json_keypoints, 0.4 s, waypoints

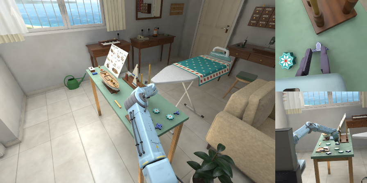R 767 -375 43, 66 -15 -73, -21 -98 0, 24. Base. Camera 14 140 723, 70 -42 -57, -51 -86 0
{"arm": {"points": [687.1, -357.9, 131.5, 771.3, -353.9, 43.3, 762.0, -397.0, 43.4]}, "base": [0.0, 0.0, 0.000]}

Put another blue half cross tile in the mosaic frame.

{"arm": {"points": [703.6, -361.6, 113.4, 787.7, -358.1, 25.1, 778.3, -401.2, 25.5]}, "base": [0.2, 0.0, 0.000]}
